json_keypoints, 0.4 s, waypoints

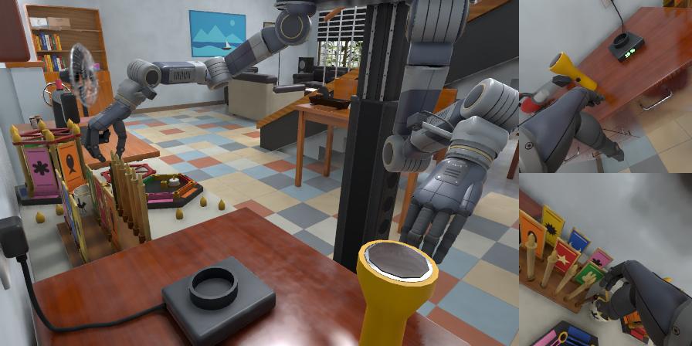R 638 -316 913, 5 0 -100, 100 1 5, 24, tips 15 27 124, 24 67 125, 6 67 125, -10 40 66, -21 39 60. L 350 379 894, 0 0 -100, -100 0 0, 96, tips 15 12 123, 21 -106 124, 4 -106 125, -13 -107 122, -28 -104 102. Base. Camera 829 547 1181, -59 -72 -37, -78 63 1
{"right": {"points": [631.6, -316.3, 1032.7, 615.4, -316.4, 911.7, 659.8, -316.1, 914.0], "thumb": [14.9, 27.1, 124.2], "index": [23.8, 66.5, 125.2], "middle": [6.3, 66.6, 125.1], "ring": [-9.7, 40.2, 66.1], "little": [-21.4, 39.4, 59.6]}, "left": {"points": [350.7, 378.9, 1013.6, 292.4, 378.9, 893.8, 408.4, 379.0, 893.5], "thumb": [15.1, 12.0, 123.1], "index": [21.1, -105.7, 124.2], "middle": [4.0, -106.2, 125.3], "ring": [-12.5, -106.9, 121.5], "little": [-28.1, -104.4, 102.2]}, "base": [0.0, 0.0, 0.000]}

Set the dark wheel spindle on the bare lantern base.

{"right": {"points": [629.7, -317.8, 974.2, 617.9, -318.1, 853.4, 653.7, -317.7, 855.2], "thumb": [14.9, 32.1, 124.3], "index": [23.8, 60.9, 125.2], "middle": [6.3, 61.6, 125.1], "ring": [-9.9, 40.1, 65.7], "little": [-21.0, 39.7, 58.9]}, "left": {"points": [350.9, 378.7, 1013.7, 292.6, 378.7, 893.9, 408.6, 378.8, 893.6]}, "base": [0.0, -0.2, 0.000]}
